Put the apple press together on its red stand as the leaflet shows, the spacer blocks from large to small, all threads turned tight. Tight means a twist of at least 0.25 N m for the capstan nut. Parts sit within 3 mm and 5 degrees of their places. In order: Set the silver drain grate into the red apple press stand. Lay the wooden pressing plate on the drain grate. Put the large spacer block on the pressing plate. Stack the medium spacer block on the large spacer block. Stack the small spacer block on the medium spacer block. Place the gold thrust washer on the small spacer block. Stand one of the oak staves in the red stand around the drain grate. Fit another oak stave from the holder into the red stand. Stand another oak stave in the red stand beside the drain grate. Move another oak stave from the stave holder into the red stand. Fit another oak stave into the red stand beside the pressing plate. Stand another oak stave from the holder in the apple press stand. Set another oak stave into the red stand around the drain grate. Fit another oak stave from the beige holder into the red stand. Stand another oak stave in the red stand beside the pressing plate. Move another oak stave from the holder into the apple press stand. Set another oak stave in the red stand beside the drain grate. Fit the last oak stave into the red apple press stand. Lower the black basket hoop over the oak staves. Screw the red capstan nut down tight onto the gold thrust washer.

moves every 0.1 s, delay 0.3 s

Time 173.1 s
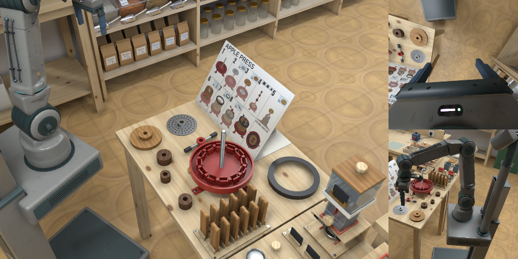C544 R405692582500600500420500560110e386615497

hold
B496500495
B484500481
B469501462
R500499497 B455502444
B447503435
B445503434
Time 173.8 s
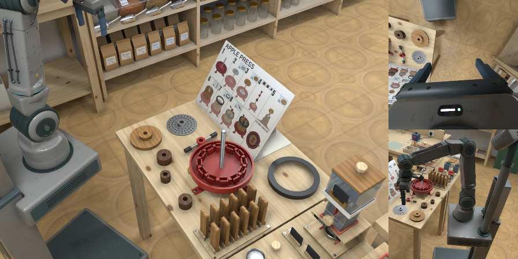C544 R406692578500600499421500562110e385615495

B449503439
B458502449
B471501465
B487501484
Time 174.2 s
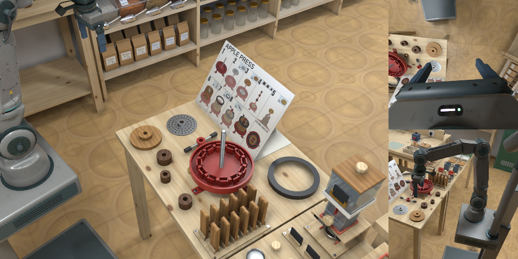C544 R412691549500600500436500577110e374615472

R500500502 B499500493
B506500489
B510500476
R501500499 B513500463
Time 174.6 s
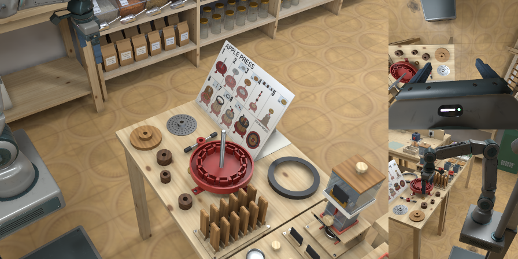C544 R412691540500600500441500581110e369615465

B516500452
B519499443
B522499435
R501500499 B524499429
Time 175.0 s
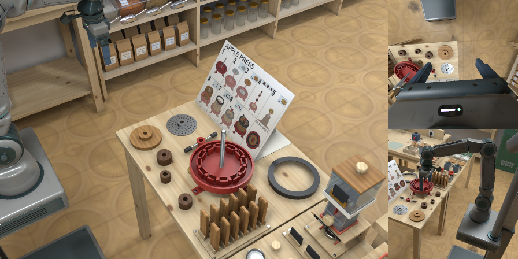C544 R423691537500600500447500585110e373615466

B526498424
B527498419
B529498416
B529498416
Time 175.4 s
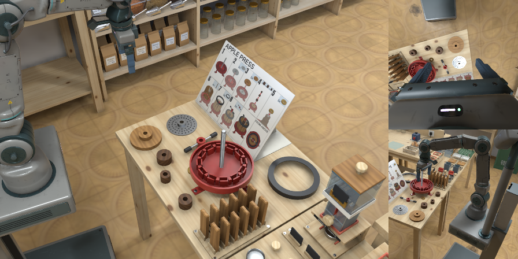C544 R447692526500600500464500593110e384615465

B529498415
B528498416
R500500499 B527498420
B526498425
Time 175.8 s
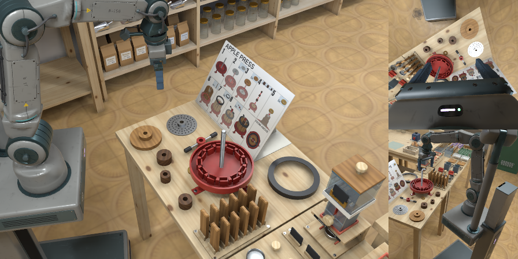C544 R477692502500600500490500599110e402615459

B524498432
B521498440
B518499449
R499499501 B515499459
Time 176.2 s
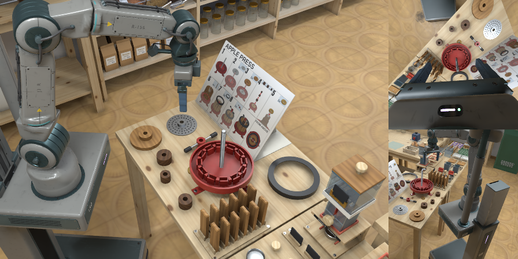C544 R494692480500600500509500600110e411615454

B511499470
B507499480
R499500501 B503499491
R499500502
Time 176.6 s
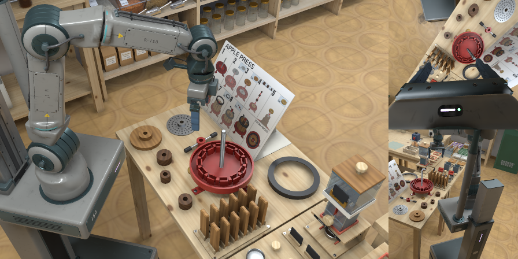C544 R504692462500600500523500597110e419615447

hold
hold
hold
R499505510500500500460
